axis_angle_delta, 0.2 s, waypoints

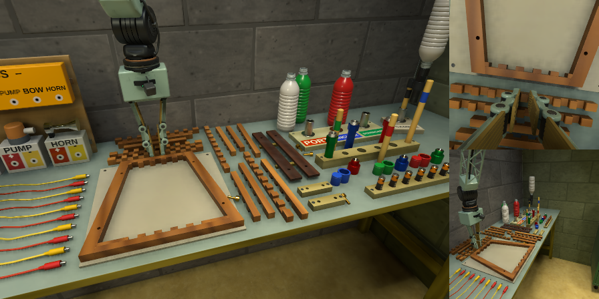R 889 -342 34, 0 0 -100, 0 100 0, 19. Base. Camera 152 -356 429, 84 -23 -50, -27 -96 -2

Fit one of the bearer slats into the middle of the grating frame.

position: 0.0 0.0 0.0; gripper: 0.0
base: 0.0 0.0 0.0
